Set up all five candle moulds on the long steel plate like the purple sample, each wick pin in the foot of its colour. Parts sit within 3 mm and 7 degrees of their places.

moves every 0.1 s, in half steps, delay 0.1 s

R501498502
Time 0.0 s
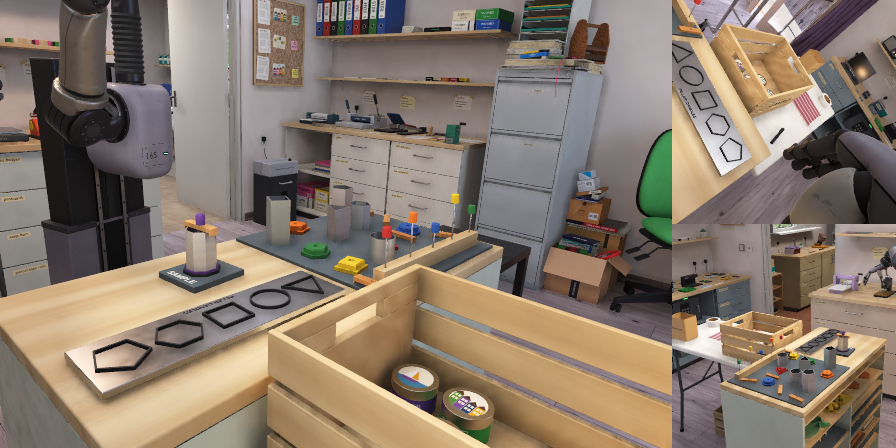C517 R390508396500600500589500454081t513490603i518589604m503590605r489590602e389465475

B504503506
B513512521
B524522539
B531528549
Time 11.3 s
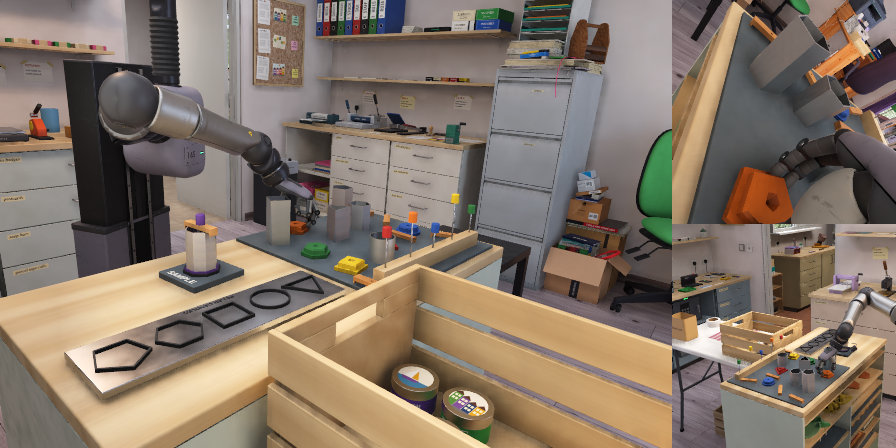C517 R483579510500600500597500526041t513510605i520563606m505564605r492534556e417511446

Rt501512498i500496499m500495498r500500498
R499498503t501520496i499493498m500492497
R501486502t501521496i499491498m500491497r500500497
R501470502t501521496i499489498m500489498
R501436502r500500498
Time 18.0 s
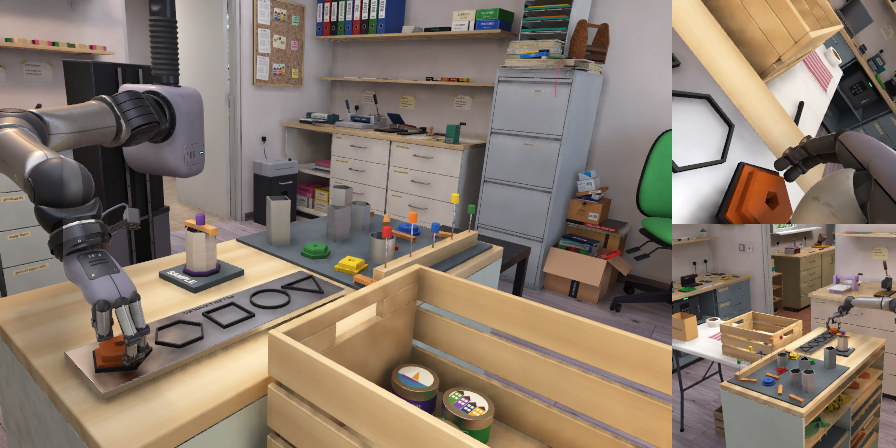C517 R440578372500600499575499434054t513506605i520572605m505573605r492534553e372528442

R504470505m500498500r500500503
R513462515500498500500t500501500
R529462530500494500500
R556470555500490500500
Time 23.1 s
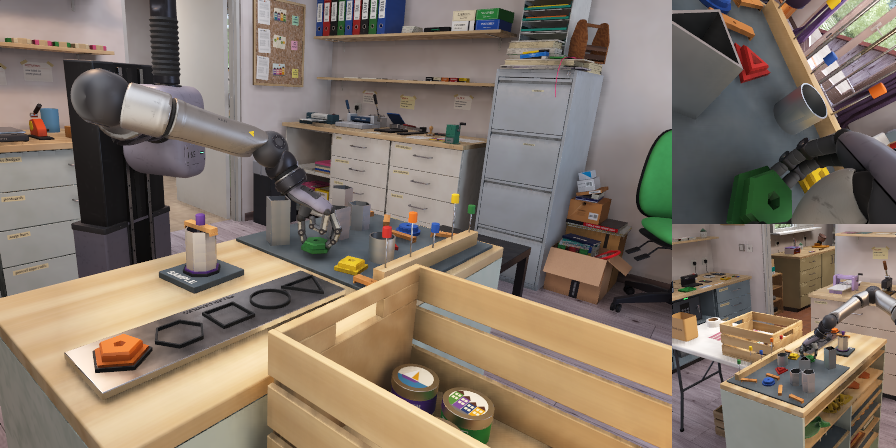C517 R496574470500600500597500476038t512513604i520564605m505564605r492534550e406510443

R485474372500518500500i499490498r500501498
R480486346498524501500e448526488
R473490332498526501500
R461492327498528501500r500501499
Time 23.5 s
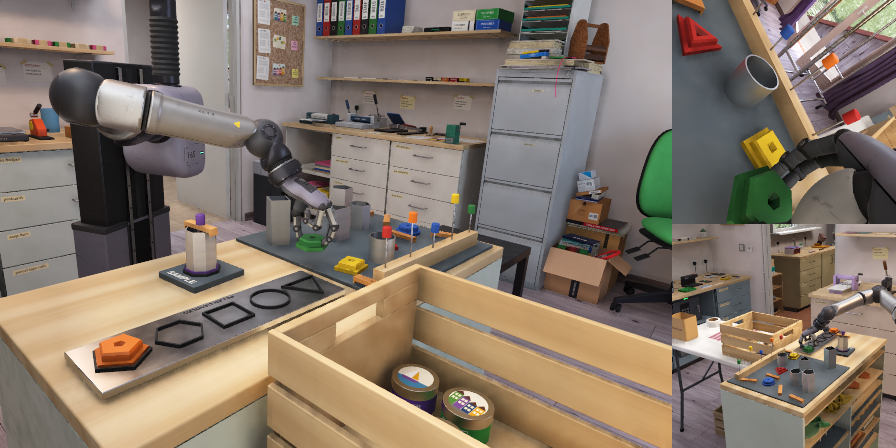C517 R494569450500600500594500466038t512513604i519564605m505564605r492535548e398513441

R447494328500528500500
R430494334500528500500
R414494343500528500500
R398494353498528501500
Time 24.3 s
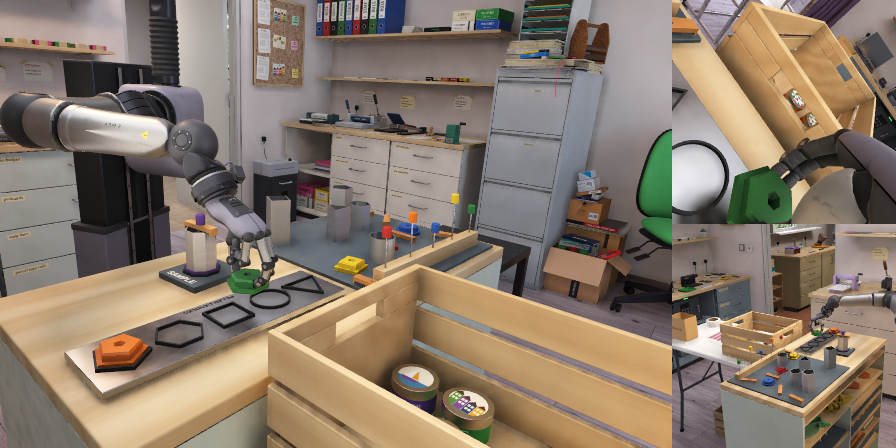C517 R468568400500600500580500440038t512513604i519564605m505564605r492536547e377523441

R413516422500518500500
R441532448
R467538471498506501500
R484534489
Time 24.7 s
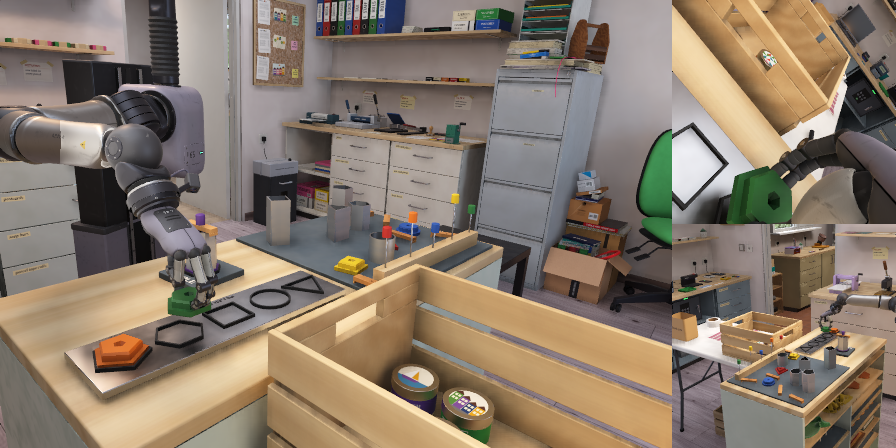C517 R454571388500600500574500433038t512513604i519564605m505564605r492536547e373527442

R494524496
R498516501
R501510502
hold
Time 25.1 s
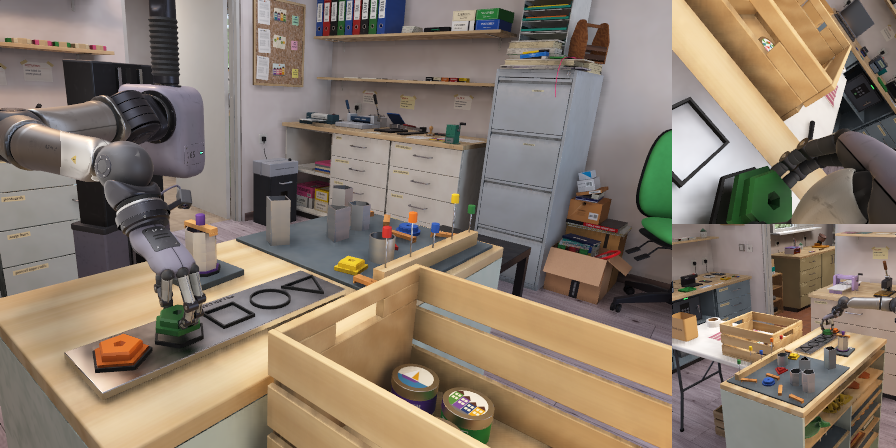C517 R453575387500600500574500433038t512513604i519564605m505564605r492536547e372527442

hold
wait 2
R501500504
R501502504
hold
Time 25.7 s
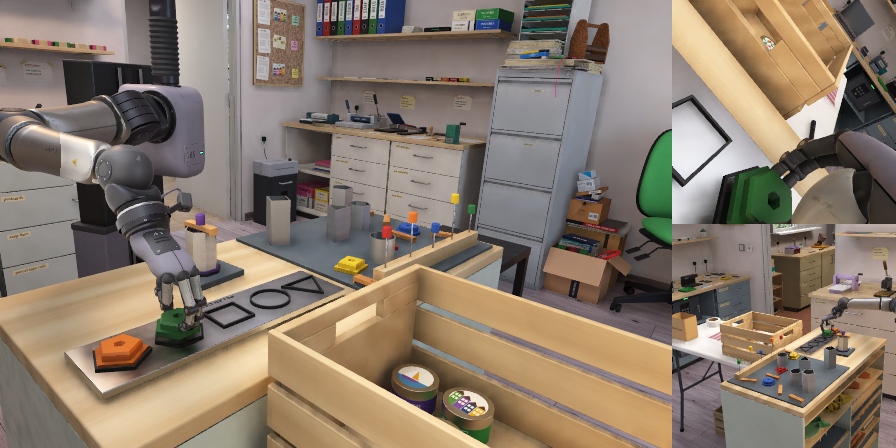C517 R453576387500600500574500433038t512513604i519564605m505564605r492536547e372527442

R501502504498500501500t500520496i500490498m500490497r500501499
R501502504
R501504504
R501504502
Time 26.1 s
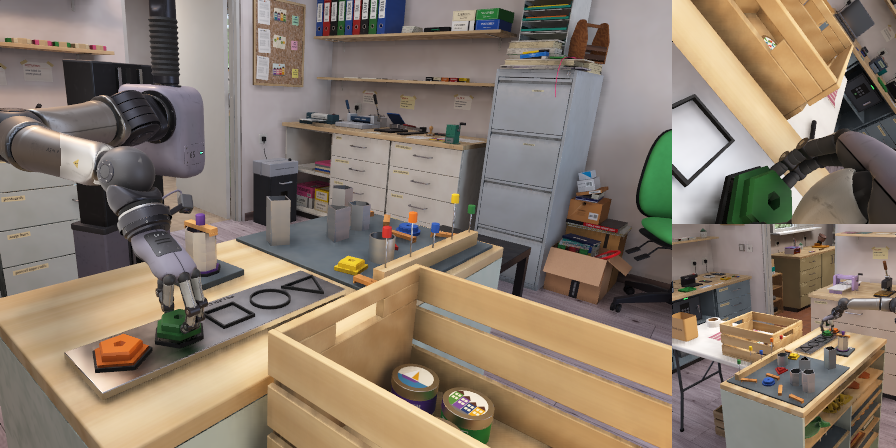C517 R453577387500600499574499433038t511513604i520563605m505564605r492537547e372527442

R499504503
R499504503
R499506503t501516498i499493499m500492498
R501506502t500505500i500498500m500497500
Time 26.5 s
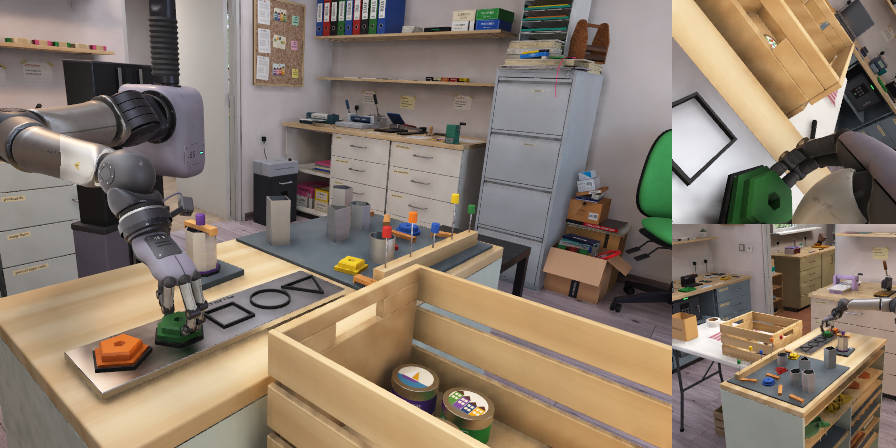C517 R453578387500600499574499433038t511513604i520563605m505564605r492537547e372527442

R501506502t500499500i500501500m500501500
Rt500498500i500502500m500502500
hold
hold
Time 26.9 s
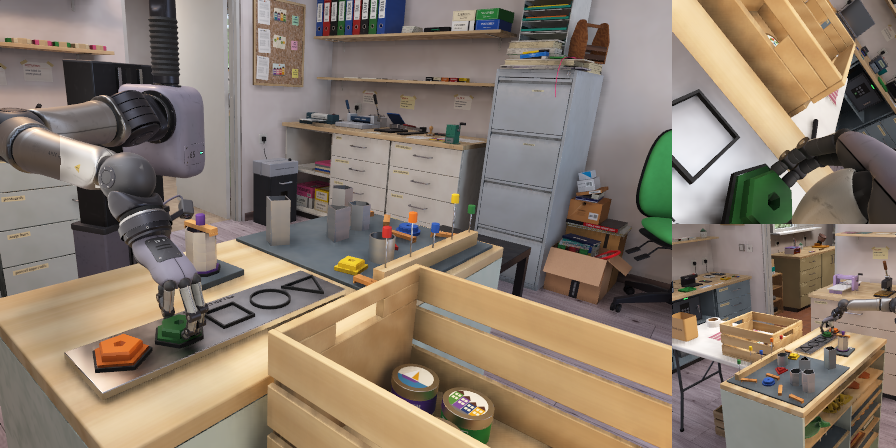C517 R453578387500600499574499433043t511511605i520566605m505566605r492537547e372527442

hold
Rt500496500i500505500m500507500r500499502
R501498502t501496500m500508500r500499504
R501496502t501497500r500499504
R501492502t501499500m500501500r500499505
R501480502i500501500m500499500r500499504
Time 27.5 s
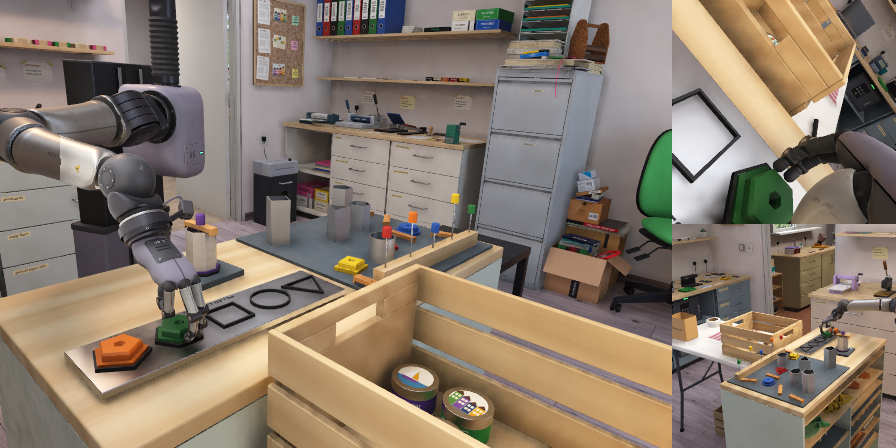C517 R453579387500600499574500433052t512507605i520571605m505573605r492535550e372527442

R502470506t501502500i500499500m500497500r500499504
R514462516500498500500t501506500i500497500m500498500r500499502
R528462535500496500500t500501500i500499500m500498500r500499502
R556470561500494500500
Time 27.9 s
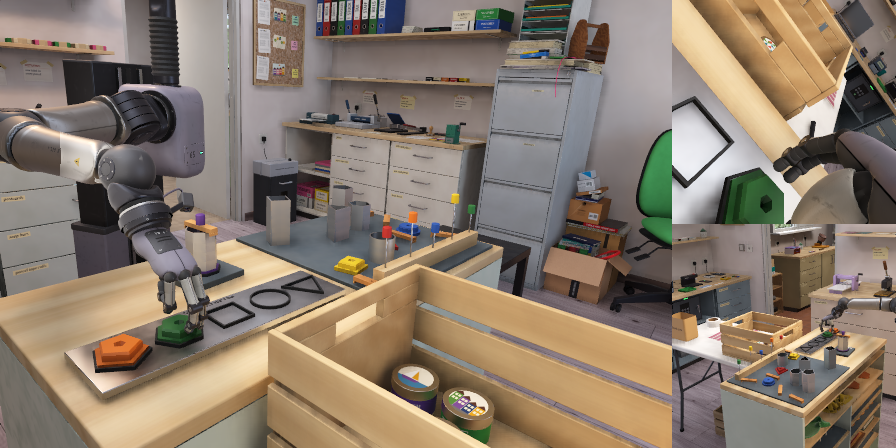C517 R455574389500600499574500433047t513510605i520569605m505570605r492534555e372527442

R580478589500492500500
R601488612500490500500
R614492628500488500500
R624492638502486499500
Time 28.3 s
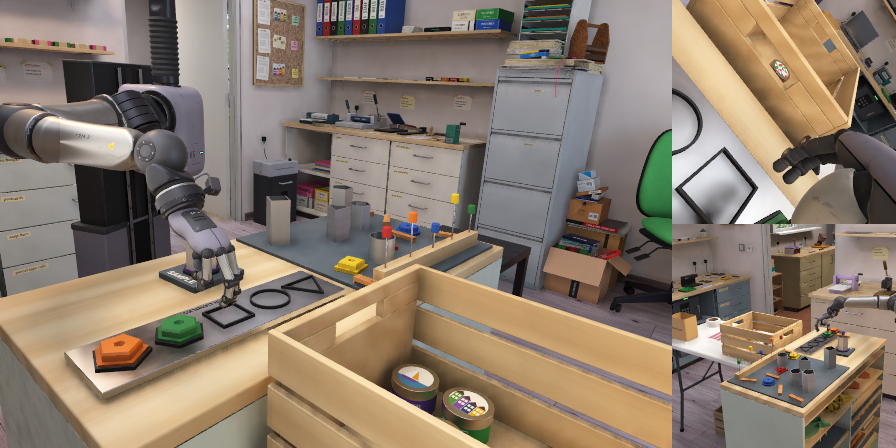C517 R469571404500600499577499437049t513509605i520570605m505570605r492533556e379523441

R625494642502486499500e593452494
R626494644502486499500e606452501
R626494644502486499500e617452509
R628494643502486499500e626456519
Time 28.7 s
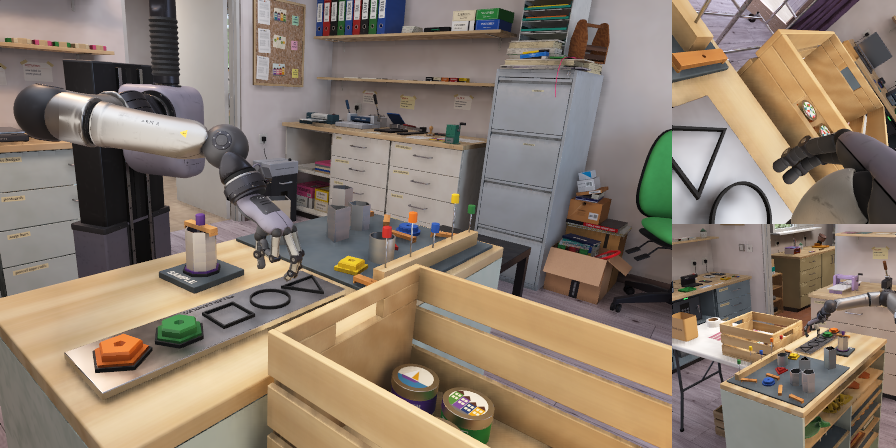C517 R489570426500600499582500443049t513509605i520570605m505570605r492533556e394514441

R625494640500486500500e630462528
R615494630500488500500
R599496614500490500500
R573506585502492499500
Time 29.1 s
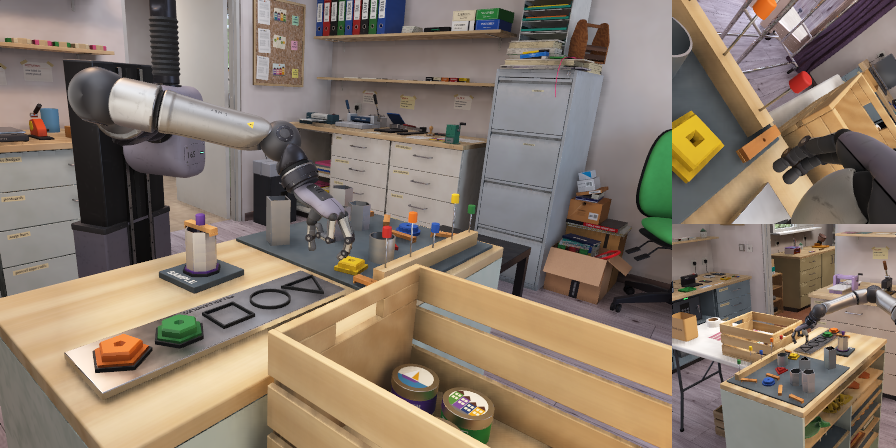C517 R505569444499600499585500448049t513509605i520570605m505570605r492533556e414509446

R547516558
R525520532
R511518515
hold
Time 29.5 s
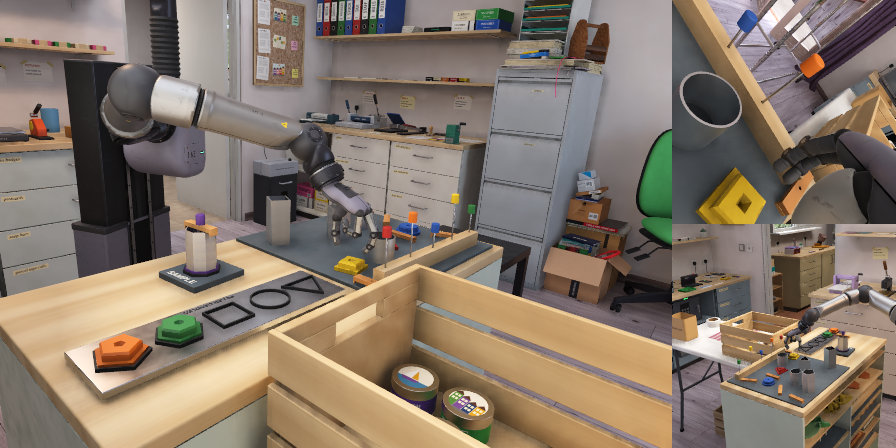C517 R513572453500600500587501450049t513509605i520570605m505570605r492533556e421508449

hold
R499500503
hold
hold
hold
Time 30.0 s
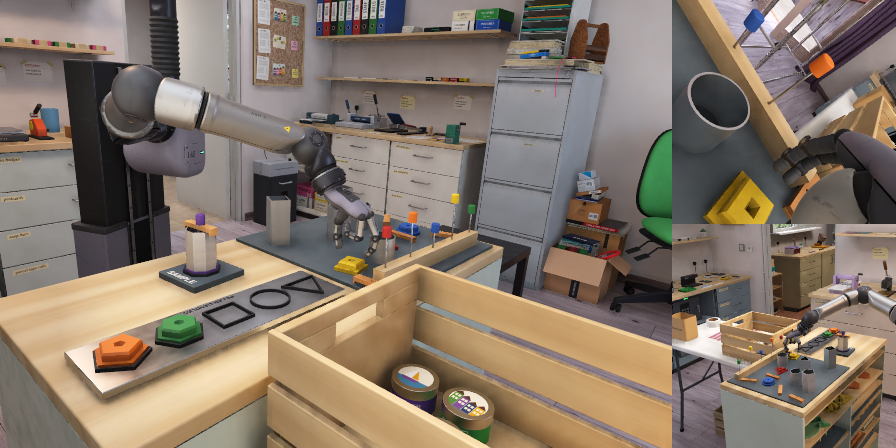C517 R513573454500600500587500450049t513509605i520570605m505570605r492533556e422509449

hold
R498498501
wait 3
R499508503
R497516503
R497528503
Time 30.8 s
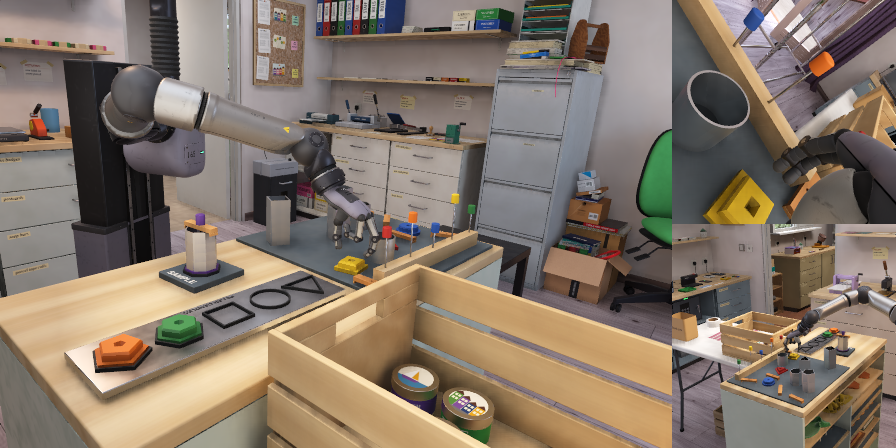C517 R513574453500600500587500450049t513509605i520570605m505570605r492533556e422509449

R499532503
R499526503
R501518502t500504500i500496500m500496500
R499510503i500495500m500495500
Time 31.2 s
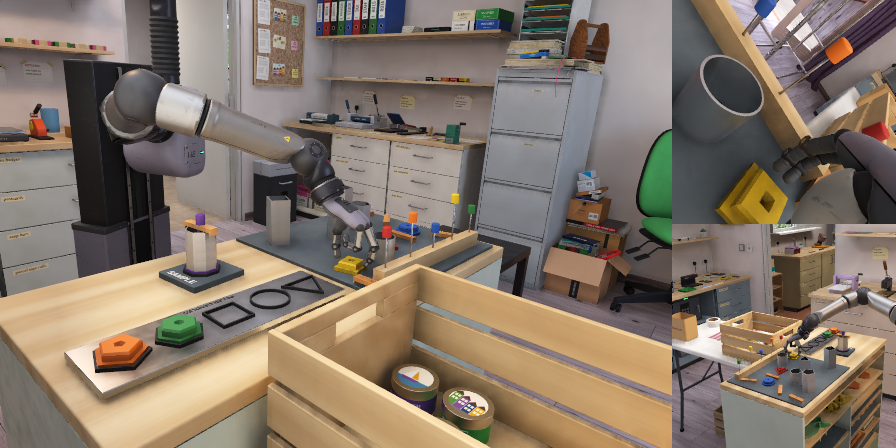C517 R513578453500600500587500450047t513509605i520569605m505569605r492533556e422510449

R499508503t500504500i500495500m500495500
Rt500504500i500495500m500495500
Rt500504500i500495500m500495500
Rt500504500i500495500m500495500
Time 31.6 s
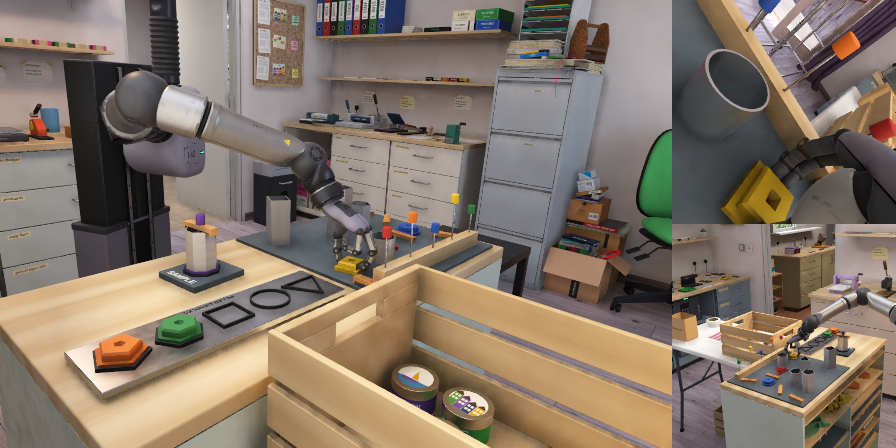C517 R513579454500600500587500450036t513513605i520562605m505563606r492533556e423511449

Rt500499500i500495500m500500499
Rt500504499i500499500m500498499
Rt501513498i499496499m500494498r500500498
R498496501t502520496i499493498m500491498
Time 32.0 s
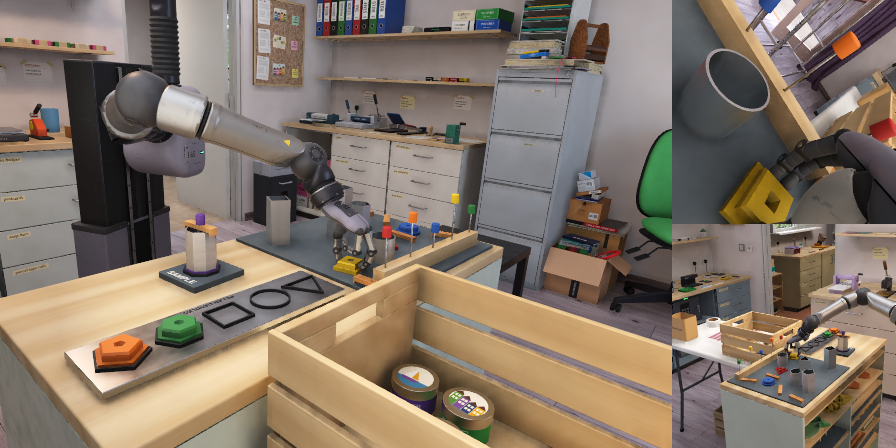C517 R513579454500600500587500450035t512514604i520560605m505562605r492533555e423511449

R498486501t502521495i499491498m500489497r500500497
R497472499t502521495i499489497
R488452489r500500498e476490491
R475440475500504500500m499490497r500500498e459490484
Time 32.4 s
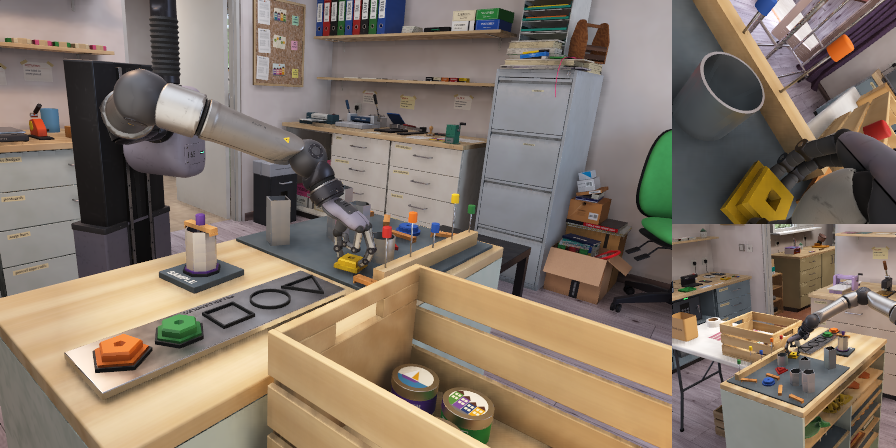C517 R512576453500600500587500450032t513516604i520560605m506561605r492534552e421510449

R448446446500508500500r500500498
R424462418500510500500
R401478394500514500500i499490498r500500498
R388486379500514500500
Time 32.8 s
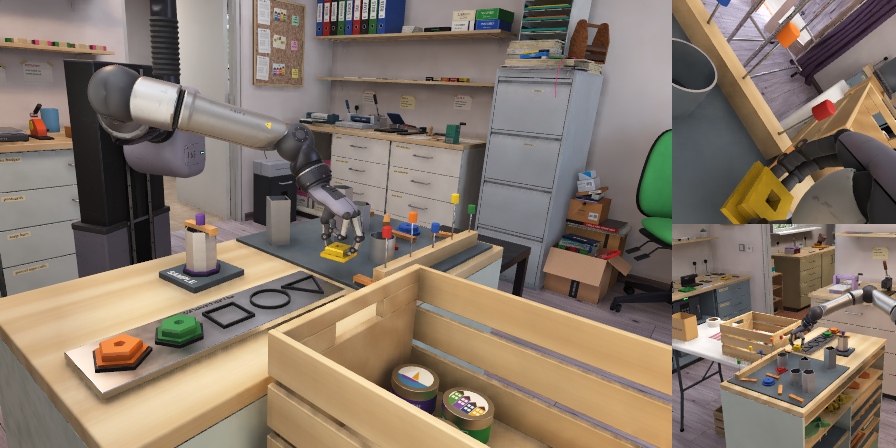C517 R501569439500600500584500445032t513516604i520560605m505560605r492534550e409510444

R380490374500516500500
R377492370498516501500r500501498
R377494370498518501500
R382494373498516501500
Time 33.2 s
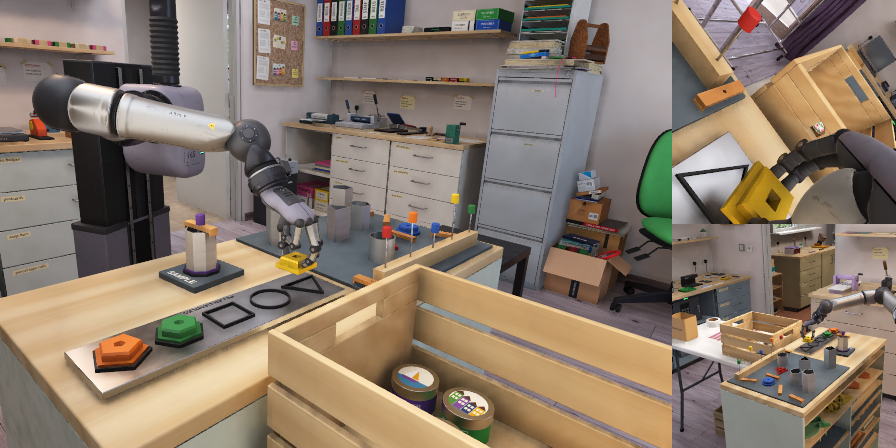C517 R482568418500600500578500438032t513516604i520560605m505560605r492534548e390515440

R392500386500514500500
R406508403500512500500r500501499
R432524430500510500500
R458536455
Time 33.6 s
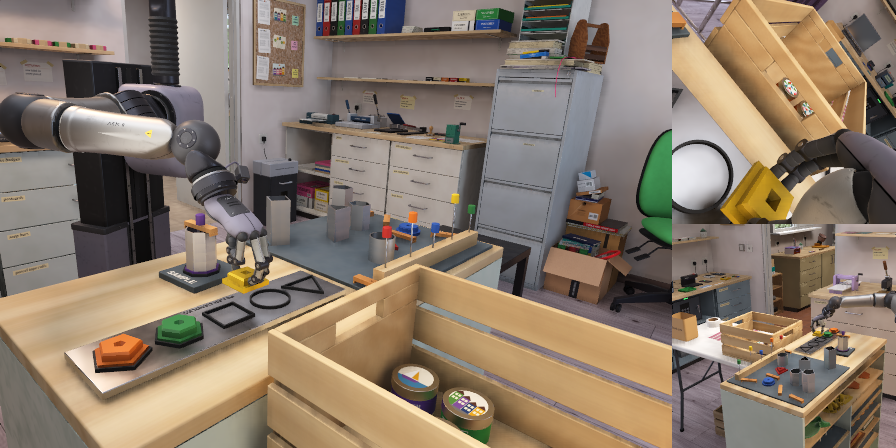C517 R469569404501600500575500433032t513516604i520560605m505560605r492535547e379522441

R480536479
R491528492
R497520499
R499512503
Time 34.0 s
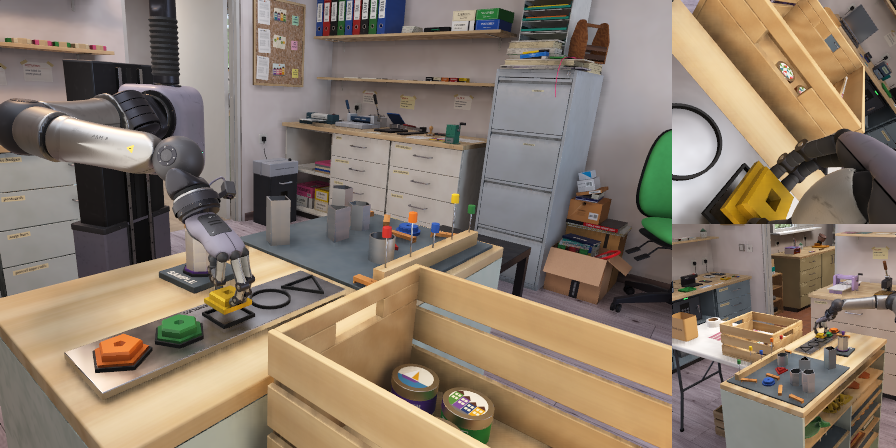C517 R466575401500600500574500432032t513516604i520560605m505560605r492535547e378523441

R501508502
hold
hold
hold
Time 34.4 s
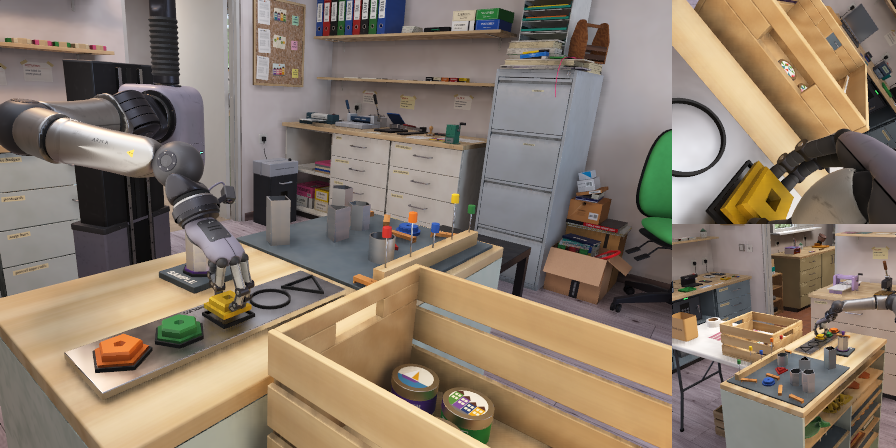C517 R466576401500600500574500432032t513516604i520560605m505560605r492535547e378523441

hold
R501500502
R501502502
R501502504499502498500
R501502504
R499504503
R499504503
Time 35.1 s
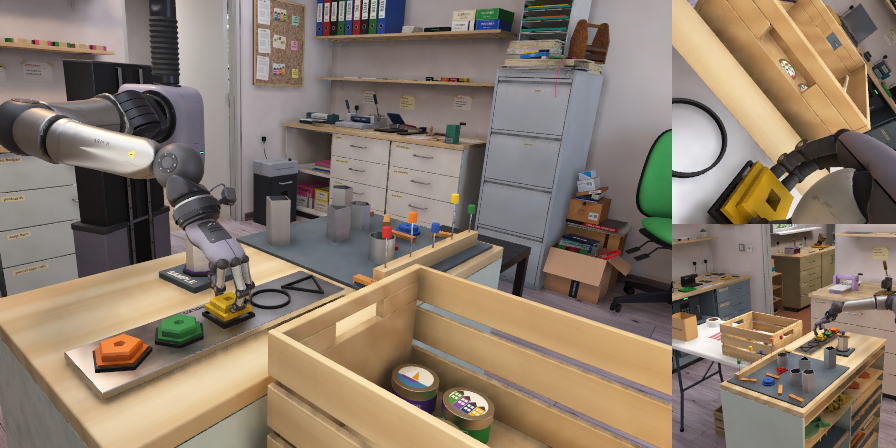C517 R466576401501600500573499432032t513516604i520560605m505560605r492535547e378524441

R499504503
R501504502
R501504502
R501506502t501515497i499492498m500493498r500501500
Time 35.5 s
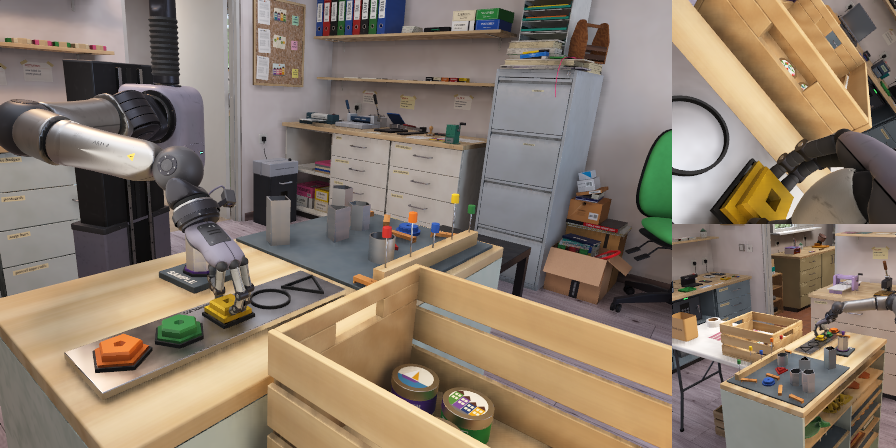C517 R466578401501600500573499432032t513516604i520560605m505560605r492535547e378524441

R501506502t500505499i500497499m500497499r500501500
Rt500499500i500501500m500501500r500499500
R501502502t500499500i500502500m500502500r500499500
Rm500501500
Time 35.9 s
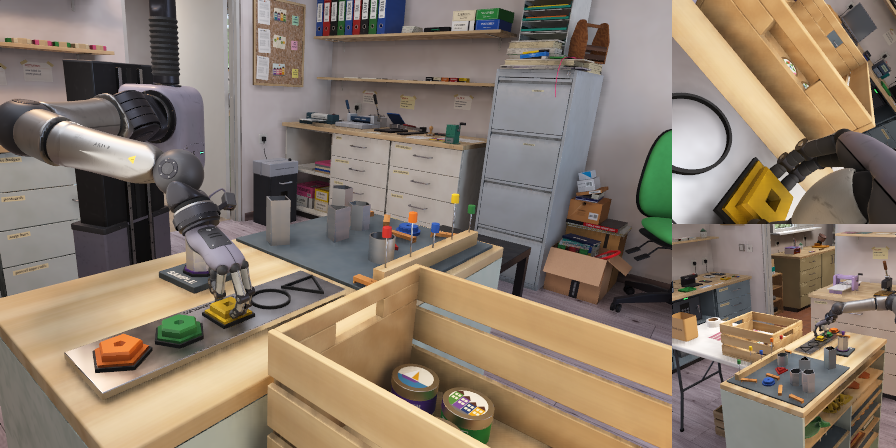C517 R466579401501600500573499432035t513514604i520561605m505561605r492535547e378524441

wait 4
R501502502
hold
hold
hold
R501500502t501495500i500506500m500507501r500499502
R501498502m500508501r500499504
Rm500509501r500499506
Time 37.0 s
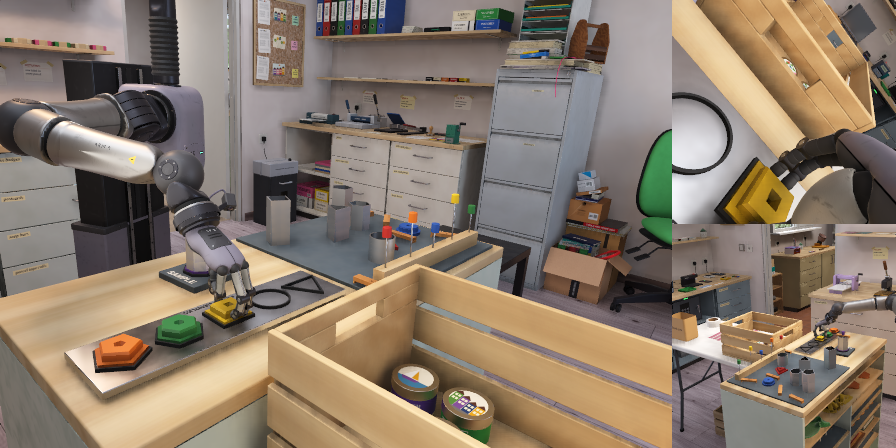C517 R466579401501600500573499432044t513510604i520567605m505567605r492534549e378524441

R501494502t500499500m500503500r500500506
R501480502t499501500m500499500r500500504
R501466504
R509446514500496500500r500500501
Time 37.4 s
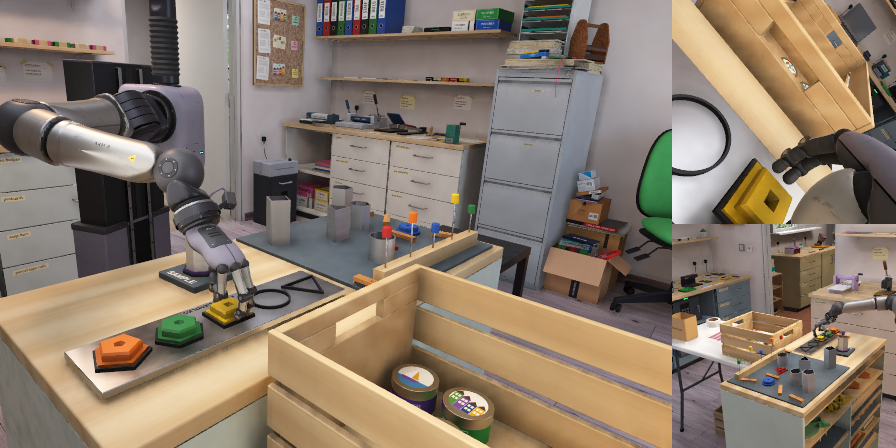C517 R466577401501600500573499432046t513510604i520568605m505569606r492534554e378524441

R521434531500494500500
R544440561500488500500r500500501
R566458592498484501500t500496500i500504500m500504500
R589474620498480501500t500494500i500506500m500506500e555466494
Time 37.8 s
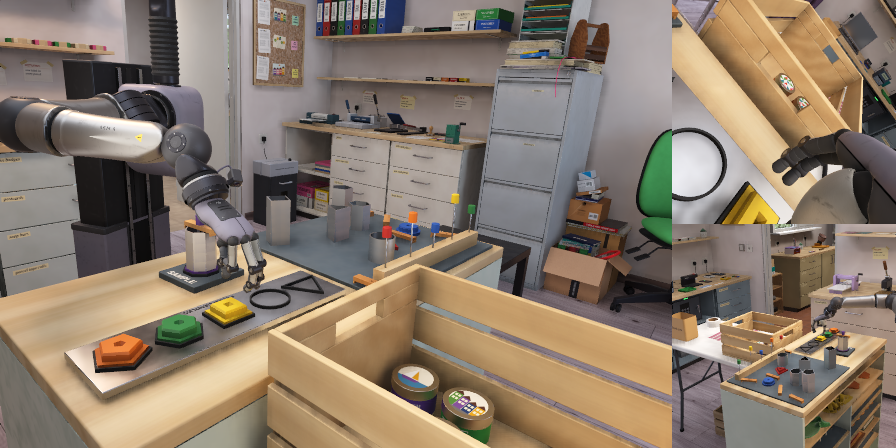C517 R473567411501600500577499437050t512508604i520570605m505570606r492534555e380521441

R601484639500476500500
R609488649500474500500
R610490653500472500500
R611490655500472500500
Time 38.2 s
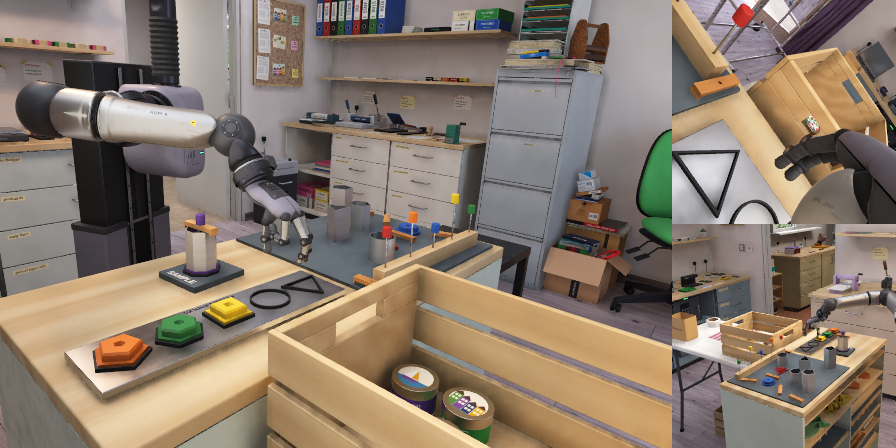C517 R488566430501600499584499446057t512505604i520574605m505574606r492534555e393514441

R611492655501472502500e618456524
R611492655503472501500e623462533
R611492655502472499500e624468543
R611490657502472499500e626472555
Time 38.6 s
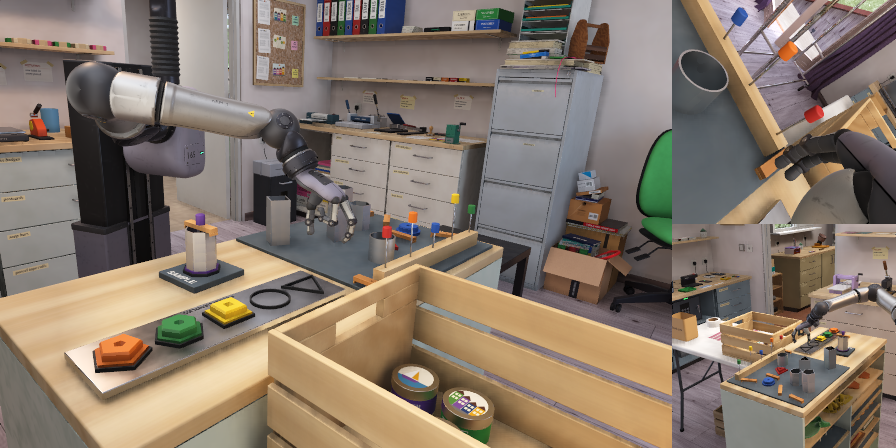C517 R505564454500600500591500460057t512504604i520574605m505574606r492534555e412507445

R611490655500472500500e627480565
R611488657500472500500e625486577
R611490655500472500500e621496586
R611490655500472500500e616506596
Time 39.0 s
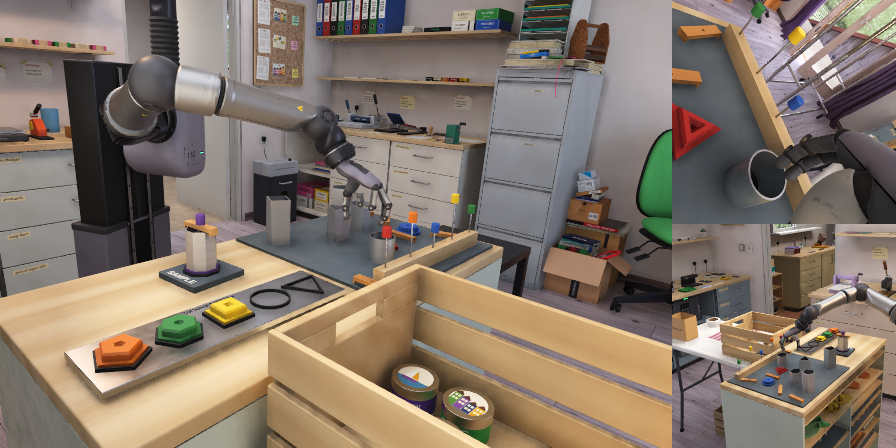C517 R525563481500600500597500476057t512504604i520574605m505574606r492534556e432504457

R611490655500474500500e609514607
R609490656501474497500e607524618
R605496651501474497500e595532626
R590516630501478497500e580546619
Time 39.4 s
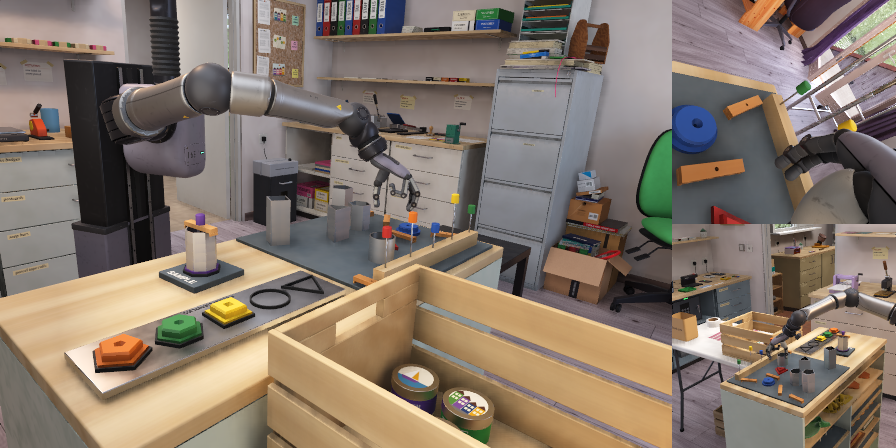C517 R540562502500600500599500488057t512504604i520574605m505574606r492534556e449507475

R571540605499482498500
R546556569499488498500
R523558539
R509544516
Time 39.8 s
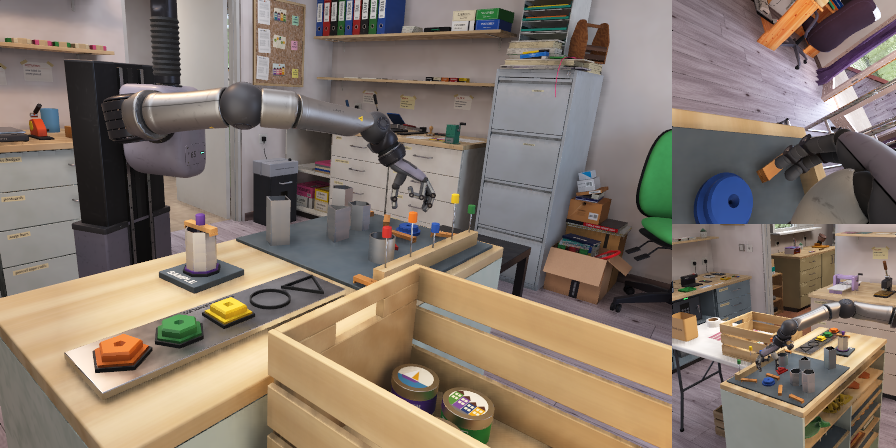C517 R550569515500600500600500496057t512504604i520574605m505574606r492534556e457515489

R502530506
R501516502500500500500
hold
hold
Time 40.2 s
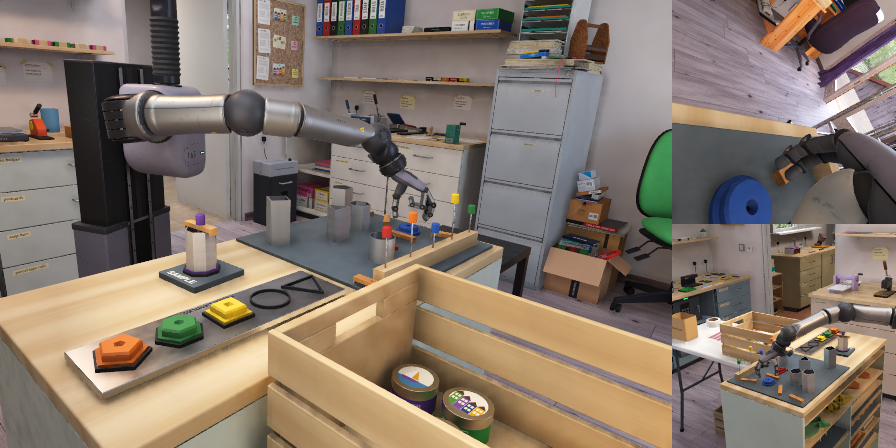C517 R550573516500600500600500496057t512504604i520574605m505574606r492534556e458517490

hold
hold
hold
R496498501
R496496501
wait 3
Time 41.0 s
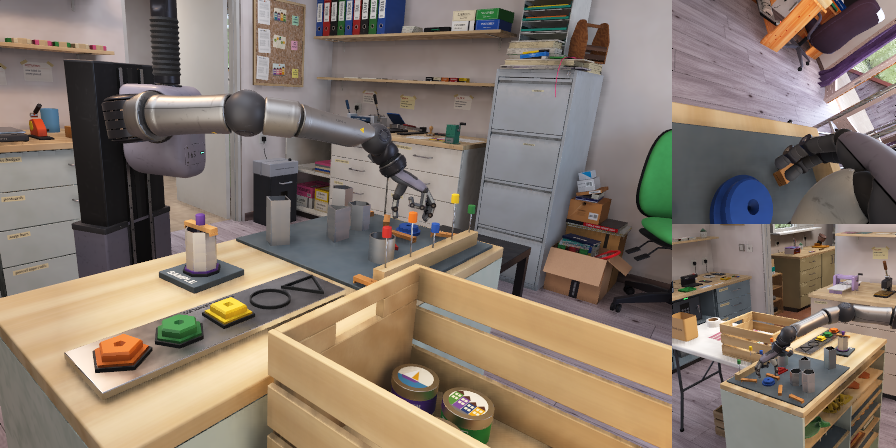C517 R550573516500600500600500497057t512504604i520574605m505574606r492534556e457517490

R498506501
R496516501
R496526501
R496532501
R498526501
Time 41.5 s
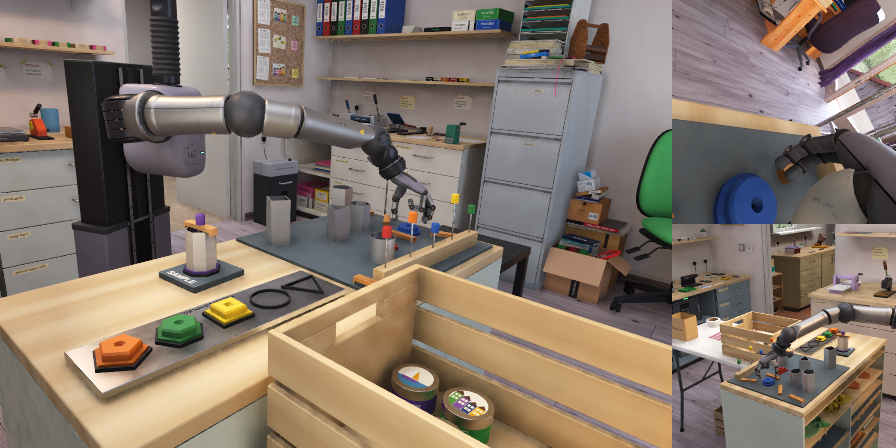C517 R550576516500600500600500496057t512504604i520574605m505574606r492534556e458518490

R498520501t500505500i500495500m500496500
Rt500506500i500494500m500495500
R499506503i500494500m500495500
Rt500505500i500495500m500495500
